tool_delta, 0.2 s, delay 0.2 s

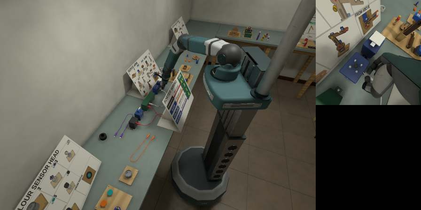R 20 1012 1229, -35 84 -40, 30 51 81, 0, tips 16 34 106, 19 53 108, 6 45 63. Base. Camera 1043, 0 70 72, 100 0 0

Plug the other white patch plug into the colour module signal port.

R514499502501500500500t504518488i505478483m500500500 B500500500
